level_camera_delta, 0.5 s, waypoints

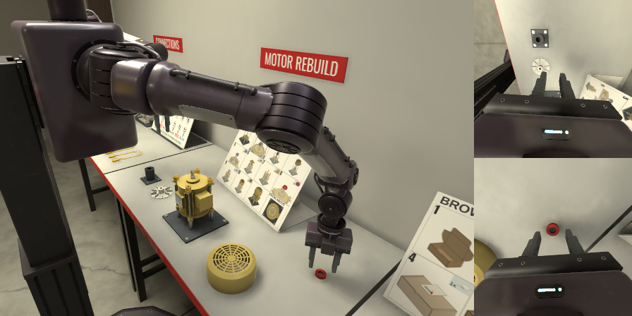R 246 595 576, 0 100 1, 96 0 -27, 50. L -287 395 1073, 0 100 -1, 84 0 54, 26. Base. Camera 635, 1 43 90, 100 -2 0

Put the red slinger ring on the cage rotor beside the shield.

R500527500499500500500 L500500500 B500500500
